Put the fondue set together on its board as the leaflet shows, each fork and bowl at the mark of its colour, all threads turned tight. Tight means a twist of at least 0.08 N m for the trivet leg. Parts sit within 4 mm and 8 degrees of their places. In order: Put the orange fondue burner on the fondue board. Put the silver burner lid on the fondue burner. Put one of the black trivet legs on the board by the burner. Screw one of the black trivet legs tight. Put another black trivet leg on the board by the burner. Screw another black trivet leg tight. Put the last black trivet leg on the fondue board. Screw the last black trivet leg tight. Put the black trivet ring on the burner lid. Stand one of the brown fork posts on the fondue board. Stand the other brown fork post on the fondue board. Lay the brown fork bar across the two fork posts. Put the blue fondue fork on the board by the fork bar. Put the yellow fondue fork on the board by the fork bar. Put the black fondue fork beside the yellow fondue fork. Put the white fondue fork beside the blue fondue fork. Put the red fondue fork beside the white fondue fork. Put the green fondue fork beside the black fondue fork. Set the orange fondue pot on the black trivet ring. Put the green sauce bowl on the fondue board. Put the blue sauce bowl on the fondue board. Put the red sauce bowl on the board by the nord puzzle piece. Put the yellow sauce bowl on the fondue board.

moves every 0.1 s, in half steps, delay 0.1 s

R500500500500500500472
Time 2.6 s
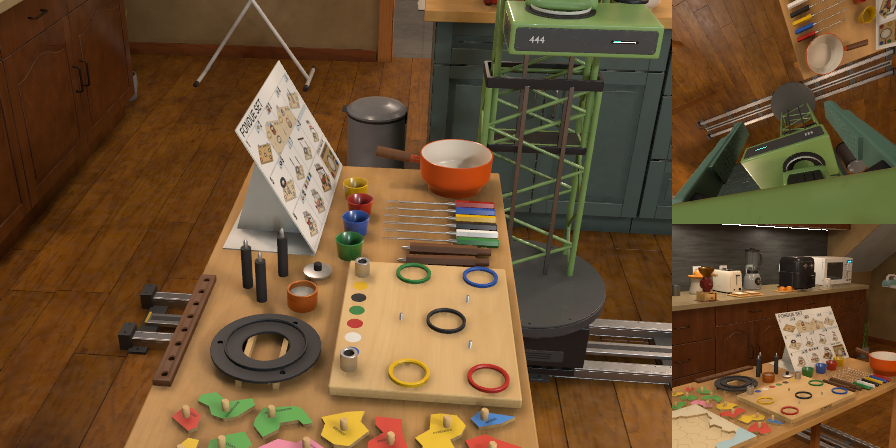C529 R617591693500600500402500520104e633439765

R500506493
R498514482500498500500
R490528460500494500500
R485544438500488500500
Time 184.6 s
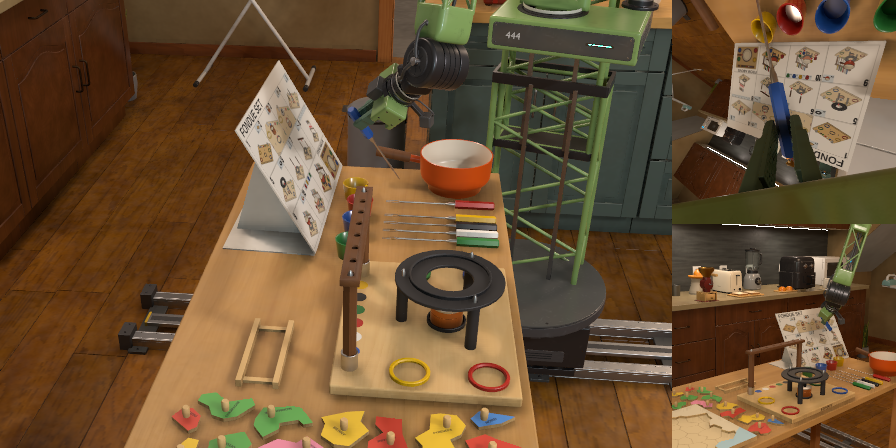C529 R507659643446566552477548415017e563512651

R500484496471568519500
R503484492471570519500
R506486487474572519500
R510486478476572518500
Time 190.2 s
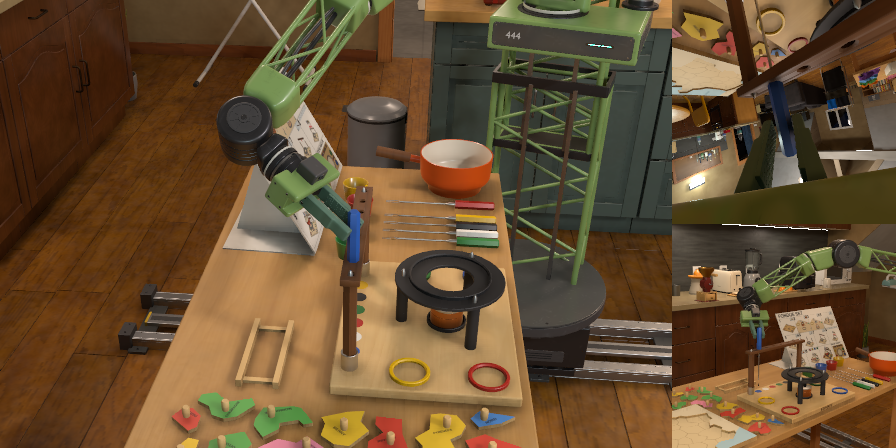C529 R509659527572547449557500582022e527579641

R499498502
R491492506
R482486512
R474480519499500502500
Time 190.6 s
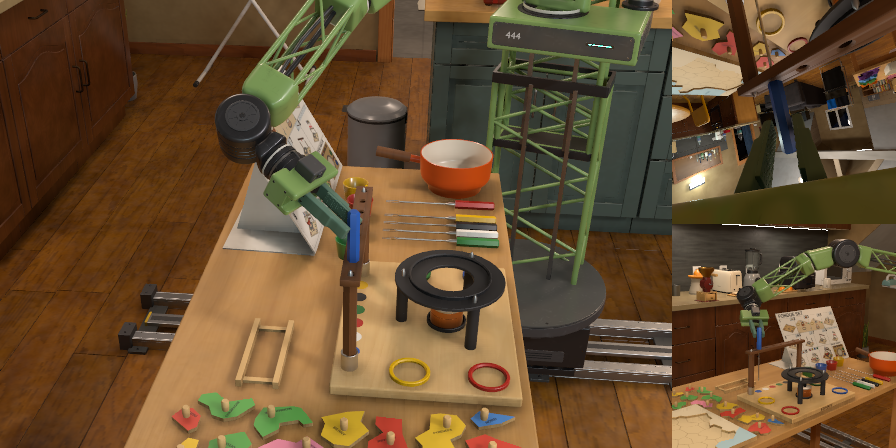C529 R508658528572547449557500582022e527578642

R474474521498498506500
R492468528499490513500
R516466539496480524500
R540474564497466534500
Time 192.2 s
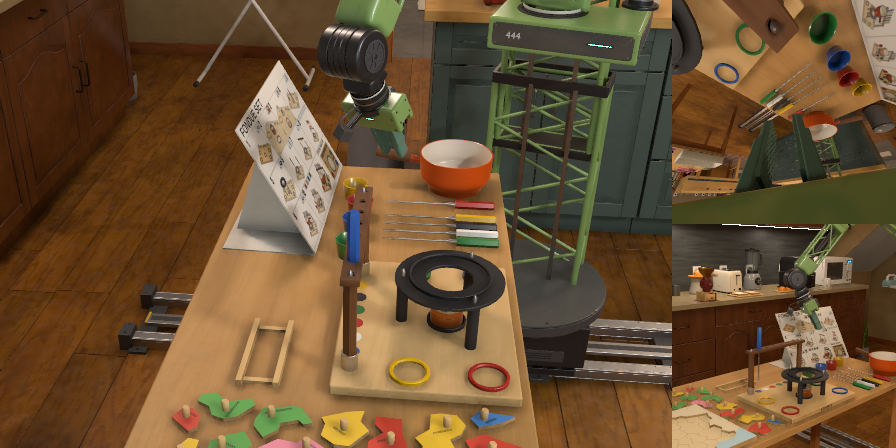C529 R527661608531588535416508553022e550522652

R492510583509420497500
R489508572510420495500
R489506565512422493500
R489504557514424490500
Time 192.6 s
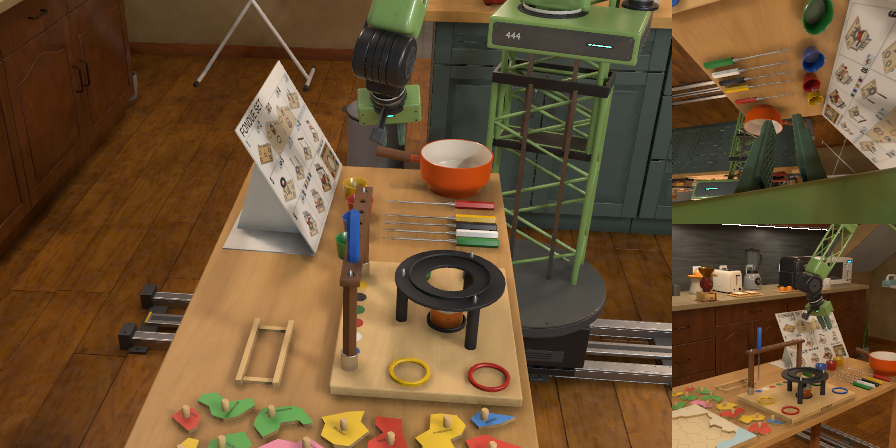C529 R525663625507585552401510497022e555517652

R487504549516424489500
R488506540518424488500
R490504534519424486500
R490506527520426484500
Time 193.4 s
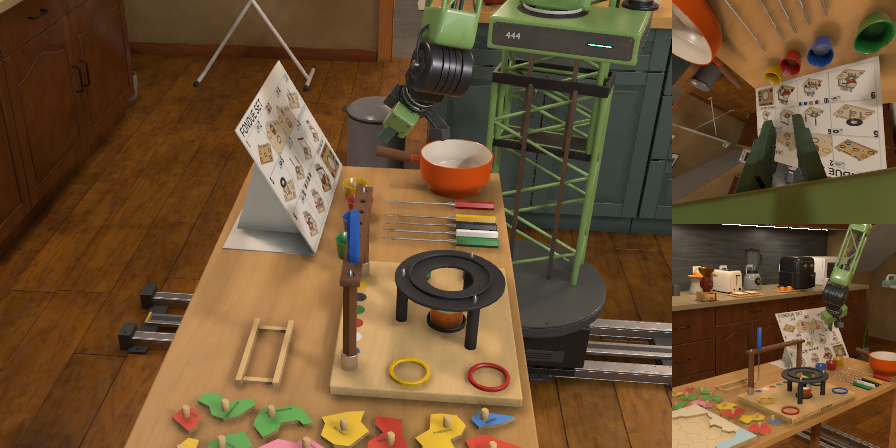C529 R521665639462574555463542418022e567514648

R504514500526430481500
R508516498527432480500
R513518494530432479500
R518522490532432480500
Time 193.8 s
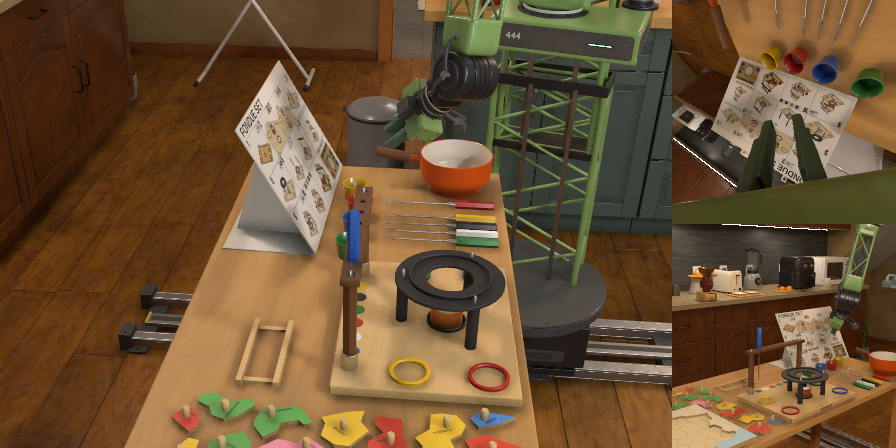C529 R523669639446570546515562423022e572515645

R523522491531432482500
R528526490532434480500
R531528489532434480500
R535534489534434481500
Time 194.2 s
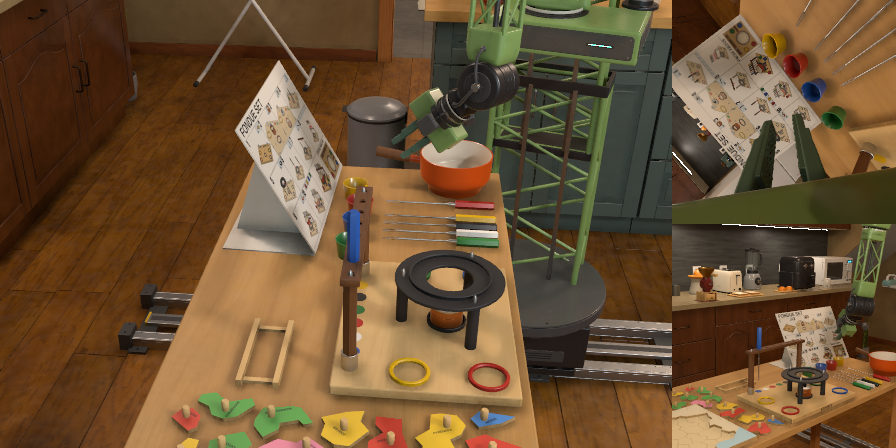C529 R528674637436570532557571459022e577517641

R541534491534434481500
R547538490535434480500
R552540493536434481500
R557544496535434482500
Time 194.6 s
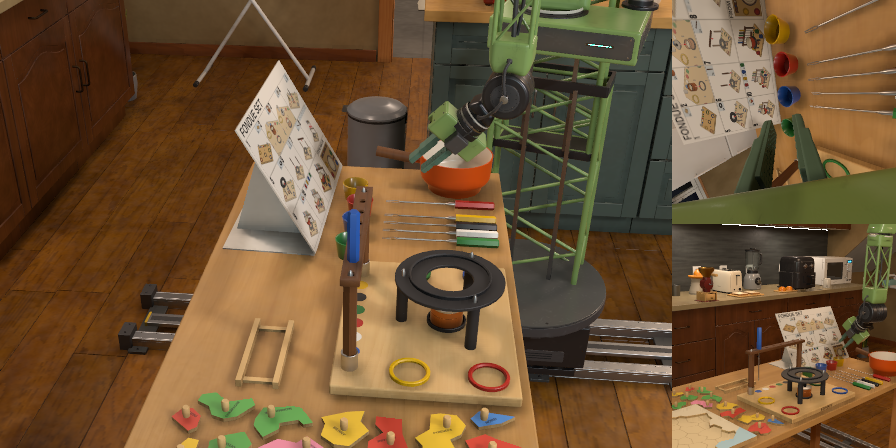C529 R538682635434573517575565512022e583520637

R561546501535436482500
R565548506537436483500
R569552511538436482500
R576558518538436482500
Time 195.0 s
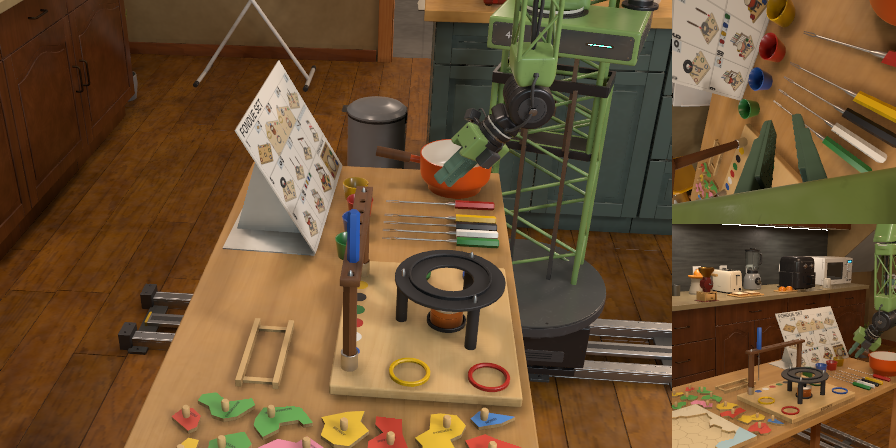C529 R551692636438578506563545563022e590526631

R580558528536436481500
R582560536536438481500
R579558544535444482500
R566552545530456486500
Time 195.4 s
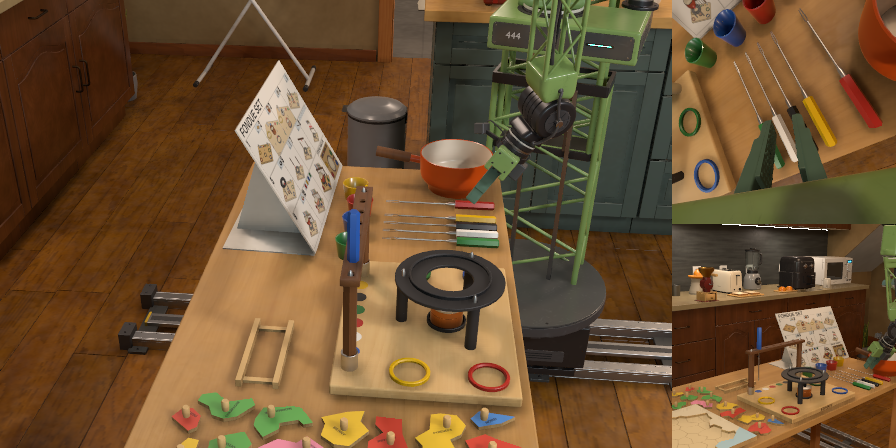C529 R569705642447585502528515595022e598536624

R548542540522470488500
R520532527513484491500
R501524510
R494514501
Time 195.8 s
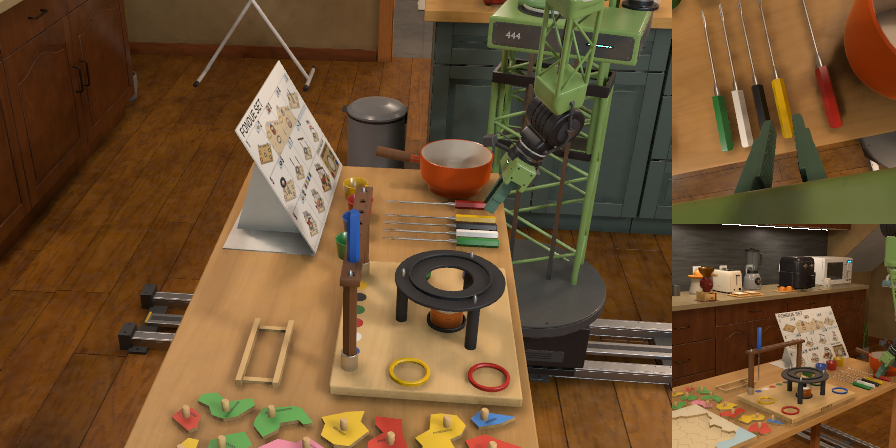C529 R577714649453588504509500600022e602546618

hold
hold
hold
R500500500
hold
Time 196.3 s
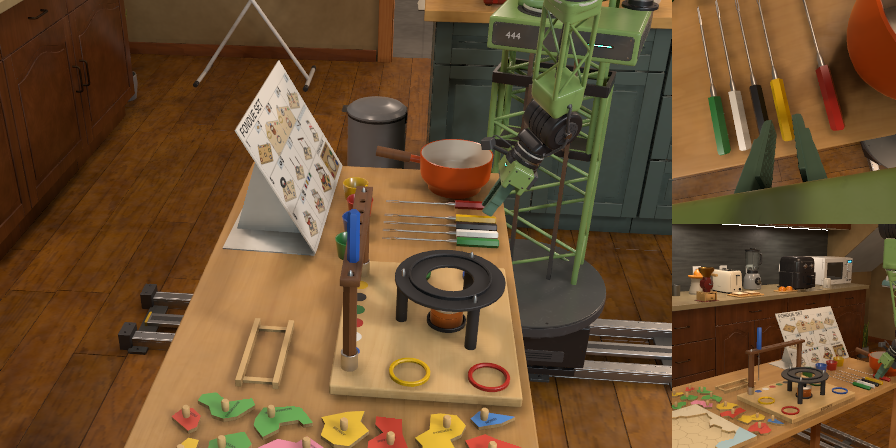C529 R577715649453588504509501600022e601547618

hold
R496508500
R491516499502500501500
R488522500
R487522501
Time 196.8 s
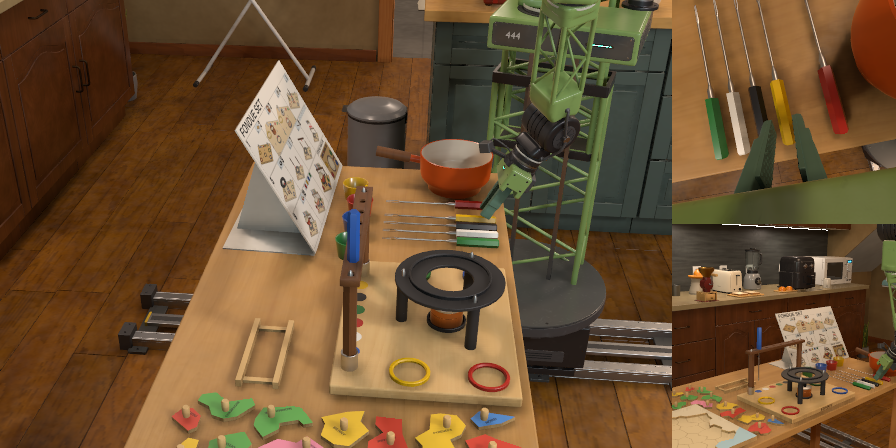C529 R575717649452588505509500600022e600549617

R489520502
R492516502
hold
R497502501
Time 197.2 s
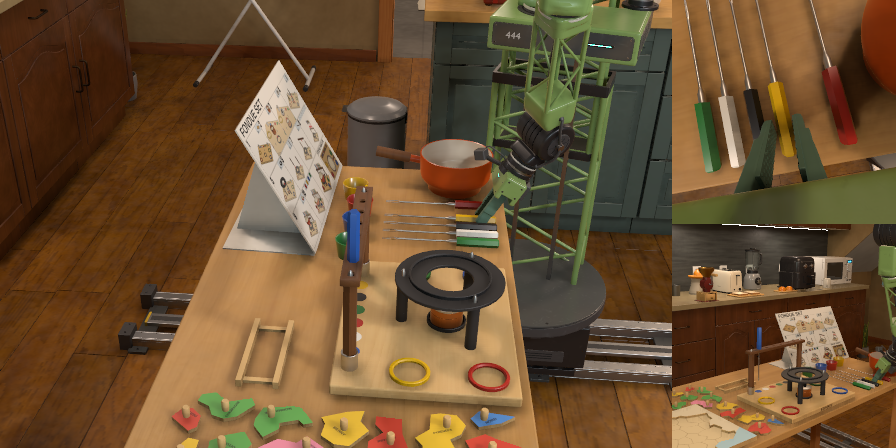C529 R573721650452588505509500600022e597554616

R498500499500500500478
hold
hold
hold
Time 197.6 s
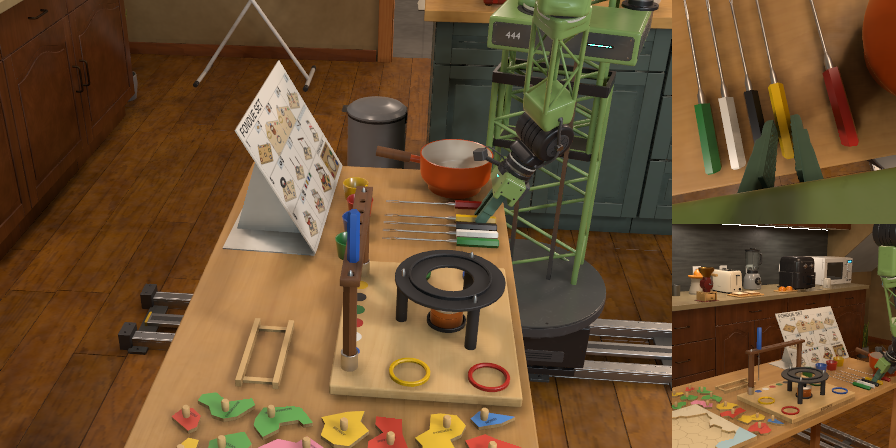C529 R573721649452588505509500600018e597554616

hold
hold
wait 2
R502488501
R499474497497502501500
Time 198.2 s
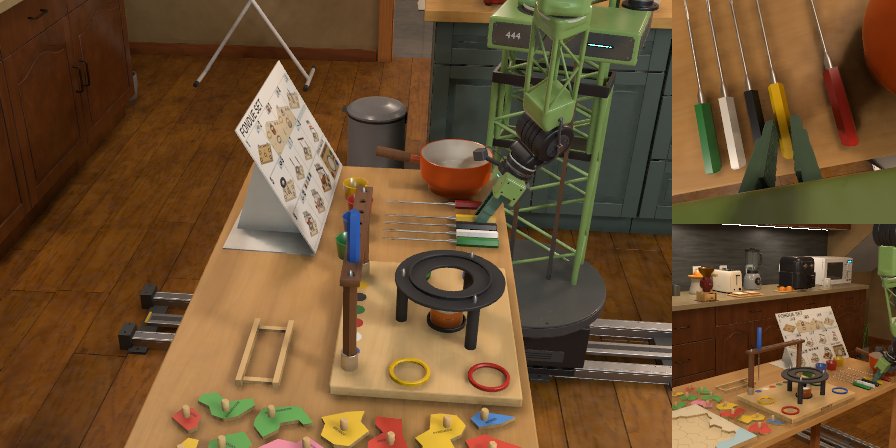C529 R573721649452588505509500600017e597554616

R493462486493508503500
R483454470487516506500
R472436451472528510500
R463416436459540516500
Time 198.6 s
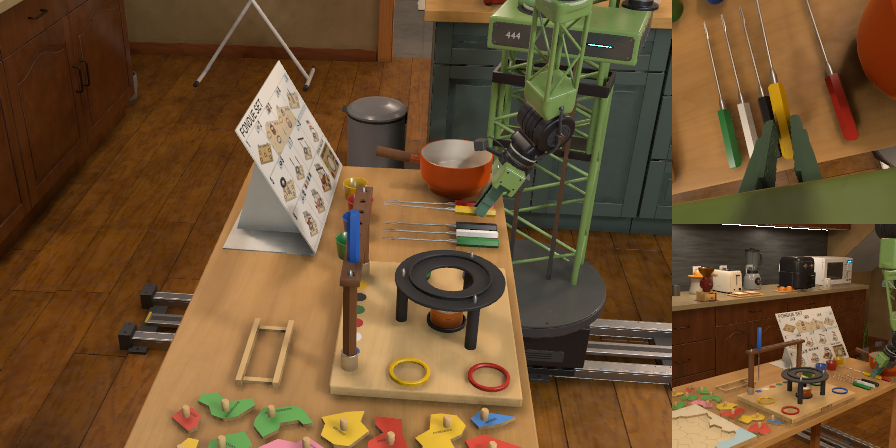C529 R571714646451587503516505599017e597546619

R457406430452550519500
R458404432446554520500
R458406440446554520500
R459410442446554520500
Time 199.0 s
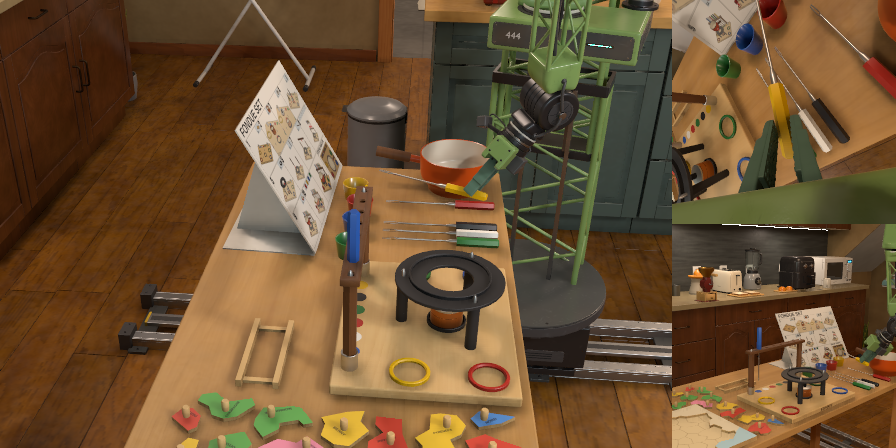C529 R563694632439579494545541579017e599529627

R459414445445556522500
R460416448445556522500
R459418452448554521500
R460418455448554521500
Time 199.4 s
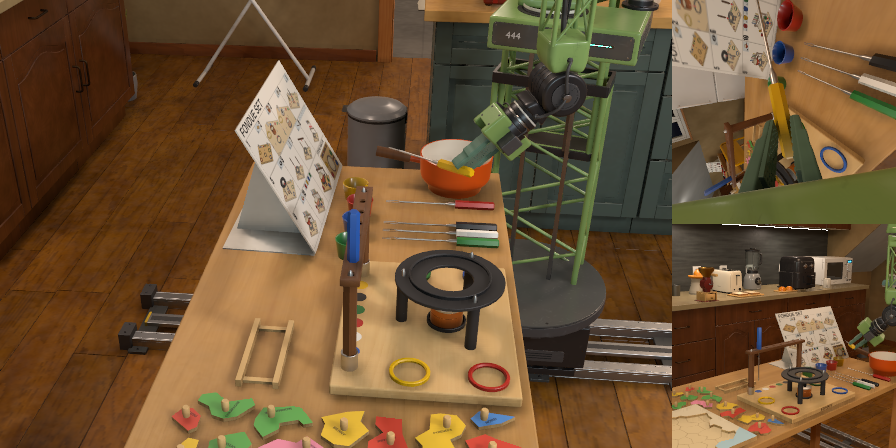C529 R554675620425566492561573531017e603518633

R462420456445556522500
R462422456445556522500
R461424458448554521500
R459424460448554521500
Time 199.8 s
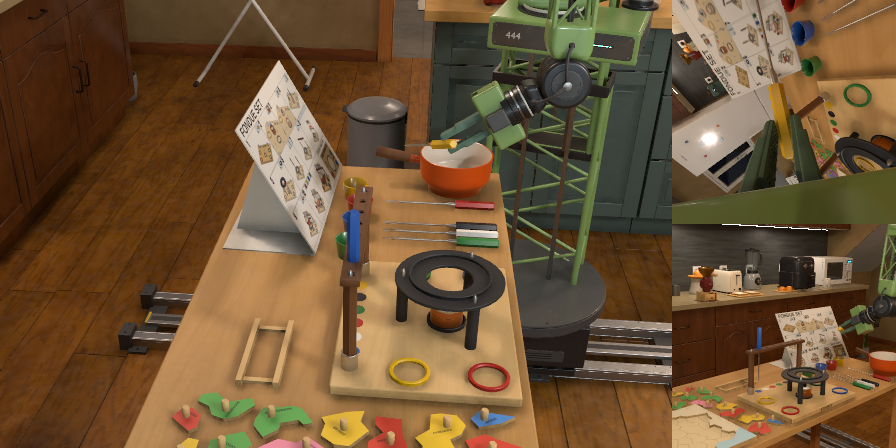C529 R545657610415552503550583474017e604512637

R458424458446554520500
R458426458446554520500
R456426457446554520500
R453428455446556520500
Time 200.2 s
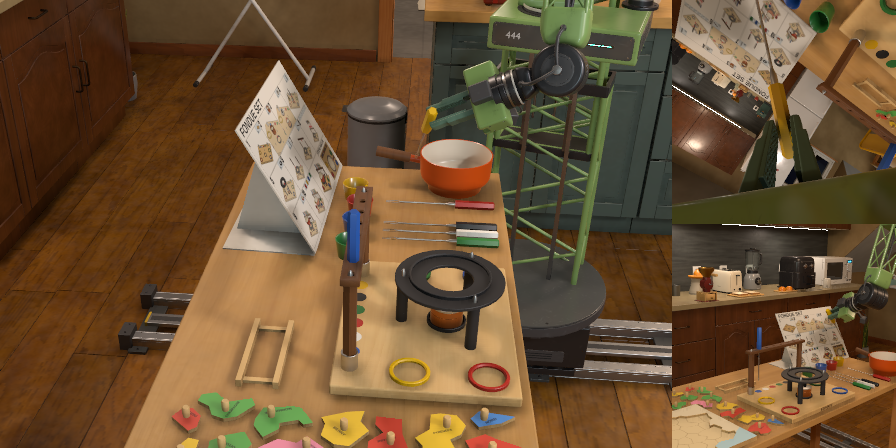C529 R536640601412544521517568428017e602510639

R447428454446556520500
R442430453448554521500
R434434450451552521500
R430444450454548520500
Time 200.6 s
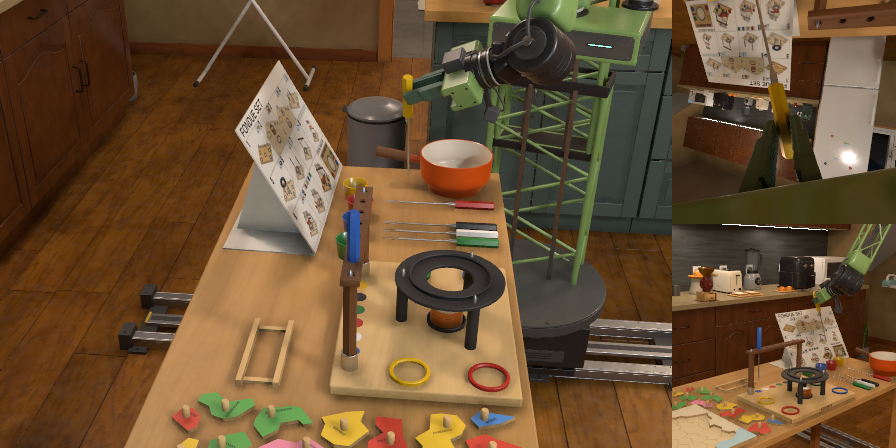C529 R525624591419543540473532409017e595510640

R430464457462536514500
R440484468475524510500
R461502482486514507500
R481516493
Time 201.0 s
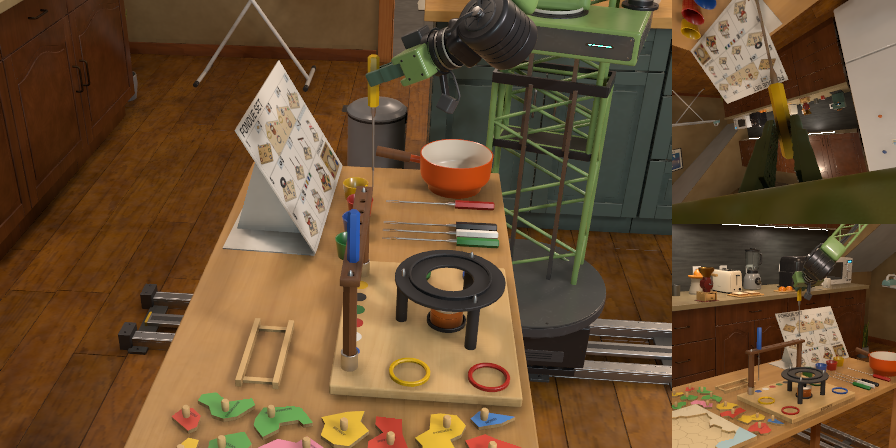C529 R510616582428548550445503417017e585516639

R494512498499500502500
hold
hold
hold
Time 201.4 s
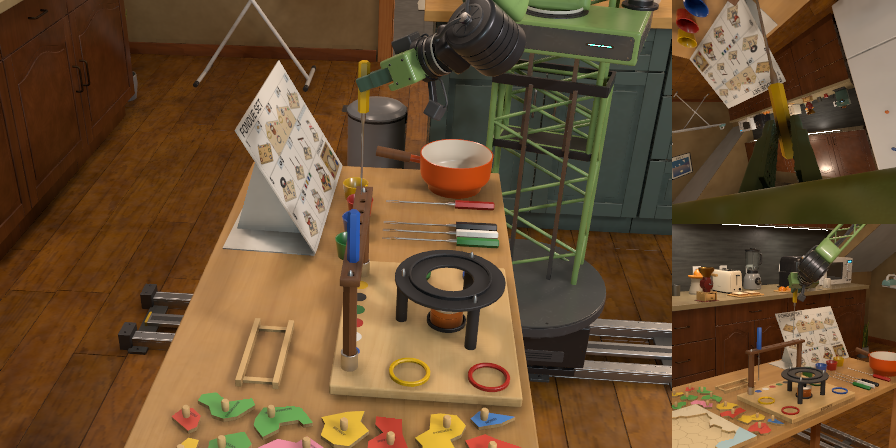C529 R508618581428548550443500418017e583519637

hold
R502510501
R503520502
R502528501
R500536500
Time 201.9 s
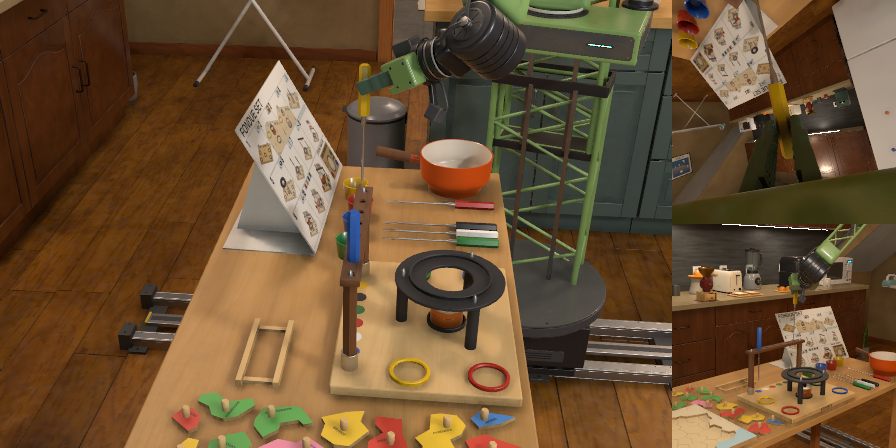C529 R508620581428548550443500418017e583520637

R500554500
R500574500
R500588500
R500596500
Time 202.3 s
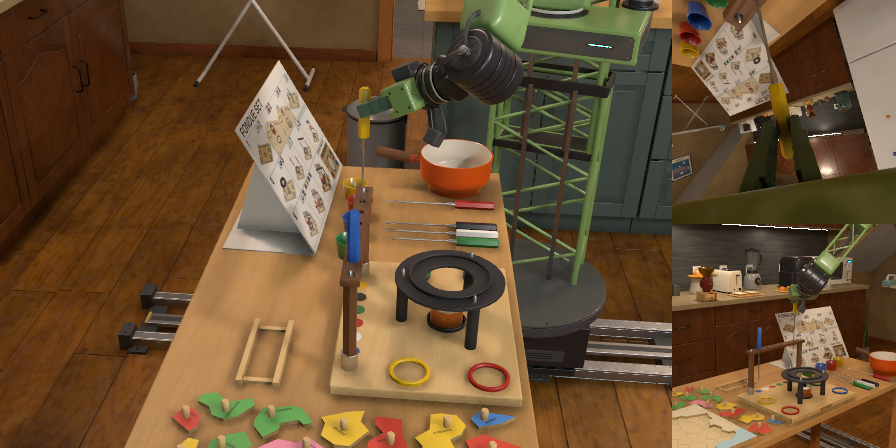C529 R508631581428548550443500418017e582527633

R500592500
R502584501
R502564501
R500544500
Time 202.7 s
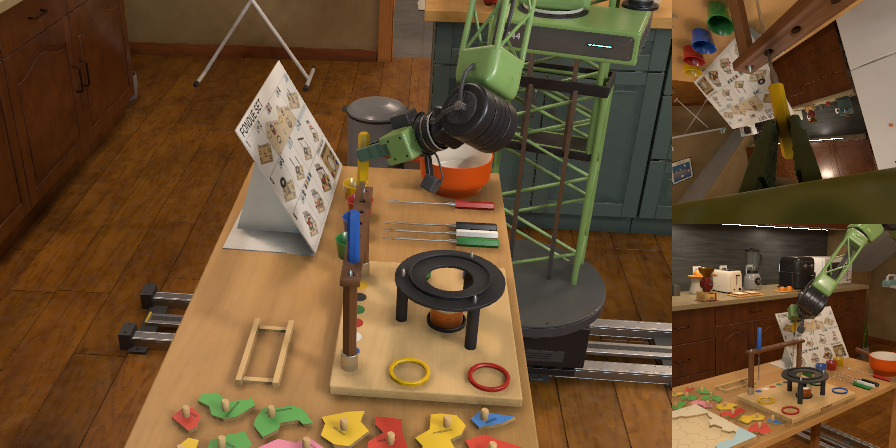C529 R508651581428548550443500418017e580540627

R500528500
R500520500
R500512500
hold
